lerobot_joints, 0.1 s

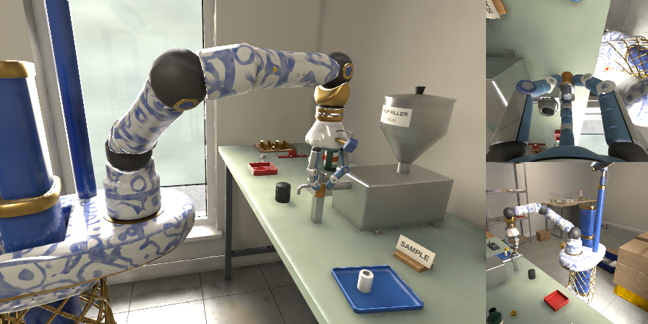R joints 83 57 89 89 -57 90 -133, 456 -274 150, 0 1 -100, -75 66 1, 19, tips 0 -17 147, 15 9 147, -16 9 147. Torso joints 489. Base. Camera 16 -754 396, 42 86 -30, 90 -43 2
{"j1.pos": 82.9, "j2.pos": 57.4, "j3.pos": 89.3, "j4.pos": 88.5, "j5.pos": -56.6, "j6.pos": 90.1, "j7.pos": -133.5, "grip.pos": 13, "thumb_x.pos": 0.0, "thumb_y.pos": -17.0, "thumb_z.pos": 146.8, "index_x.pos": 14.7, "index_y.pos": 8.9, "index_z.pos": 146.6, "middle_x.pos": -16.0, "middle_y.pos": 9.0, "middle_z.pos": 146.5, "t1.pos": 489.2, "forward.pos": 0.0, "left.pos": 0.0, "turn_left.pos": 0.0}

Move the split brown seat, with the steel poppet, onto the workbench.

{"j1.pos": 87.1, "j2.pos": 60.7, "j3.pos": 86.7, "j4.pos": 93.6, "j5.pos": -60.5, "j6.pos": 85.5, "j7.pos": -130.1, "grip.pos": 3, "thumb_x.pos": 0.0, "thumb_y.pos": -11.3, "thumb_z.pos": 143.9, "index_x.pos": 7.7, "index_y.pos": 4.7, "index_z.pos": 143.5, "middle_x.pos": -8.8, "middle_y.pos": 4.9, "middle_z.pos": 143.4, "t1.pos": 488.7, "forward.pos": 0.0, "left.pos": -0.1, "turn_left.pos": 0.0}
